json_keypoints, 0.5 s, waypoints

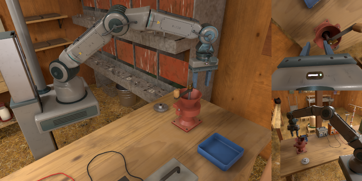R 581 -392 214, 1 0 -100, -95 31 0, 46. Base. Camera -3 -961 638, 36 79 -50, 89 -45 -6
{"arm": {"points": [579.9, -392.2, 333.7, 612.0, -402.3, 213.9, 549.0, -381.9, 213.6]}, "base": [0.0, 0.0, 0.000]}

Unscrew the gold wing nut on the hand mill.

{"arm": {"points": [550.9, -371.7, 333.7, 580.7, -387.3, 213.9, 522.1, -356.8, 213.6]}}
